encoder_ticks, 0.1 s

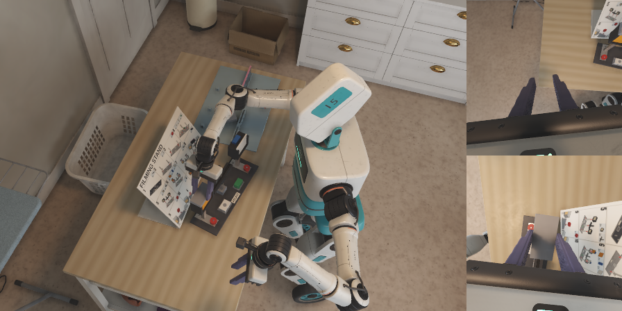R joints 95 8 -80 75 -90 90 11, 518 41 218, 11 17 -98, 83 -55 0, 49. L joints 135 80 -95 102 -79 102 13, 429 428 381, 43 -8 -90, -20 -98 -1, 39. Torso joints 335. Base. Camera 507 923 1780, -7 -56 -83, -100 10 2
3131,2142,1135,2902,1025,3072,2171,49,3587,2963,970,3214,1149,3207,2197,39,335,0,0,2048

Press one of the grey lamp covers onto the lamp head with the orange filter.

3124,2142,1131,2903,1021,3066,2171,39,3586,2962,969,3213,1149,3206,2196,39,335,0,0,2048
